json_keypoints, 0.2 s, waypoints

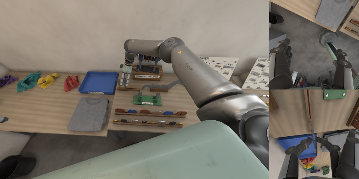R 684 -91 166, -4 28 -96, -95 29 12, 9, tips 0 -14 145, 23 98 133, 0 12 147, -23 98 133. L 340 446 460, 0 0 -100, 0 -100 0, 126, tips 0 76 145, 23 -74 147, 0 -74 147, -23 -74 147. Base. Head -16 53. Camera 126 -19 753, 57 -17 -80, -28 -96 0
{"right": {"points": [688.2, -124.1, 281.5, 697.5, -95.1, 164.5, 670.4, -86.7, 167.9], "thumb": [0.0, -14.0, 145.0], "index": [23.0, 98.0, 133.2], "middle": [0.0, 12.3, 146.7], "ring": [-23.0, 98.0, 133.2]}, "left": {"points": [340.1, 446.5, 580.0, 339.9, 373.2, 460.2, 339.8, 519.3, 459.9], "thumb": [0.0, 75.7, 144.9], "index": [23.0, -74.1, 146.5], "middle": [0.0, -74.1, 146.5], "ring": [-23.0, -74.1, 146.5]}, "base": [0.0, 0.0, 0.000], "head": [-0.281, 0.931]}

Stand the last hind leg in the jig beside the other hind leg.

{"right": {"points": [687.3, -123.9, 278.3, 692.7, -93.6, 161.9, 673.7, -87.7, 164.3], "thumb": [0.0, -9.0, 145.0], "index": [23.0, 101.7, 129.5], "middle": [0.0, 7.3, 146.7], "ring": [-23.0, 101.7, 129.5]}, "left": {"points": [340.2, 446.6, 579.9, 339.8, 373.3, 460.0, 339.8, 519.4, 459.8]}, "base": [0.0, 0.1, 0.000], "head": [-0.279, 0.930]}
